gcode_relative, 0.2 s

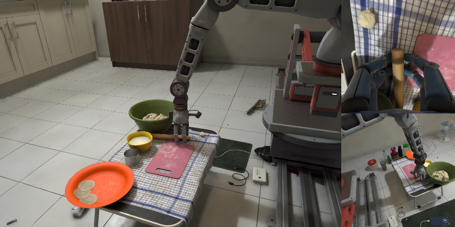R 433 -567 268, 0 1 -100, 98 19 0, 23, tips 19 -19 146, 18 19 146, -18 19 146, -18 -19 146. Camera 1347 -221 879, -82 -36 -44, -38 92 -5

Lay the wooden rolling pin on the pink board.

G91 G1 X0.4 Y0.3 Z0.4 A0.0 B0.0 C0.0 S6.6
M100 (thumb) 0.0 6.0 -3.0
M100 (index) 0.0 -8.1 -4.6
M100 (middle) 0.0 -8.3 -4.5
M100 (ring) 0.0 8.2 -4.5
